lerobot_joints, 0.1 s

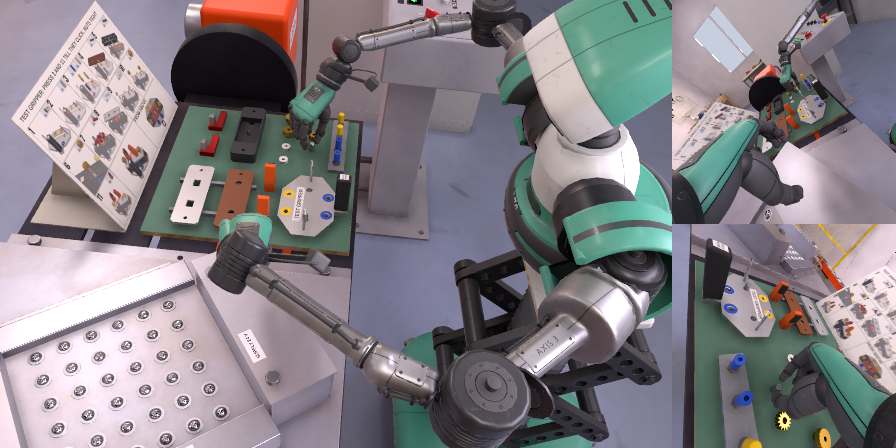R joints 67 84 -67 102 105 -49 -36, 494 -356 40, -1 0 -100, 72 70 -1, 9, tips 15 30 124, 15 63 126, 7 44 74, -10 40 66, -21 40 59. L joints 100 47 -84 81 130 -68 -60, 561 116 178, 1 -21 -98, -4 98 -21, 67, tips 15 -6 125, 24 -88 126, 6 -88 125, -10 -40 66, -21 -39 59. Torso joints 200. Base. Camera 480 752 951, -4 -68 -73, -100 -2 7
{"right_j1.pos": 67.2, "right_j2.pos": 84.4, "right_j3.pos": -67.5, "right_j4.pos": 102.3, "right_j5.pos": 105.5, "right_j6.pos": -48.8, "right_j7.pos": -35.8, "right_grip.pos": 9, "right_thumb_x.pos": 15.3, "right_thumb_y.pos": 29.9, "right_thumb_z.pos": 124.3, "right_index_x.pos": 15.3, "right_index_y.pos": 63.0, "right_index_z.pos": 125.8, "right_middle_x.pos": 6.6, "right_middle_y.pos": 43.9, "right_middle_z.pos": 74.5, "right_ring_x.pos": -9.9, "right_ring_y.pos": 40.1, "right_ring_z.pos": 65.8, "right_little_x.pos": -21.2, "right_little_y.pos": 39.6, "right_little_z.pos": 59.2, "left_j1.pos": 99.7, "left_j2.pos": 47.5, "left_j3.pos": -83.8, "left_j4.pos": 81.2, "left_j5.pos": 129.9, "left_j6.pos": -67.5, "left_j7.pos": -60.3, "left_grip.pos": 70, "left_thumb_x.pos": 15.2, "left_thumb_y.pos": -5.7, "left_thumb_z.pos": 124.6, "left_index_x.pos": 23.9, "left_index_y.pos": -88.2, "left_index_z.pos": 125.6, "left_middle_x.pos": 5.9, "left_middle_y.pos": -87.6, "left_middle_z.pos": 125.3, "left_ring_x.pos": -9.6, "left_ring_y.pos": -40.3, "left_ring_z.pos": 65.7, "left_little_x.pos": -21.3, "left_little_y.pos": -38.8, "left_little_z.pos": 59.5, "t1.pos": 200.3, "forward.pos": 0.0, "left.pos": 0.0, "turn_left.pos": 0.0}

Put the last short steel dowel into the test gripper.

{"right_j1.pos": 66.7, "right_j2.pos": 84.2, "right_j3.pos": -67.7, "right_j4.pos": 102.1, "right_j5.pos": 105.4, "right_j6.pos": -48.1, "right_j7.pos": -36.1, "right_grip.pos": 3, "right_thumb_x.pos": 15.3, "right_thumb_y.pos": 33.9, "right_thumb_z.pos": 124.3, "right_index_x.pos": 16.3, "right_index_y.pos": 57.0, "right_index_z.pos": 125.8, "right_middle_x.pos": 6.6, "right_middle_y.pos": 43.9, "right_middle_z.pos": 74.6, "right_ring_x.pos": -9.9, "right_ring_y.pos": 40.3, "right_ring_z.pos": 65.3, "right_little_x.pos": -20.9, "right_little_y.pos": 39.6, "right_little_z.pos": 59.4, "left_j1.pos": 99.7, "left_j2.pos": 47.5, "left_j3.pos": -83.8, "left_j4.pos": 81.2, "left_j5.pos": 129.9, "left_j6.pos": -67.5, "left_j7.pos": -60.3, "left_grip.pos": 70, "left_thumb_x.pos": 15.3, "left_thumb_y.pos": -5.8, "left_thumb_z.pos": 124.6, "left_index_x.pos": 23.8, "left_index_y.pos": -88.4, "left_index_z.pos": 125.6, "left_middle_x.pos": 5.9, "left_middle_y.pos": -87.8, "left_middle_z.pos": 125.3, "left_ring_x.pos": -9.7, "left_ring_y.pos": -40.4, "left_ring_z.pos": 65.4, "left_little_x.pos": -20.9, "left_little_y.pos": -38.7, "left_little_z.pos": 58.9, "t1.pos": 200.4, "forward.pos": -0.1, "left.pos": 0.0, "turn_left.pos": 0.0}
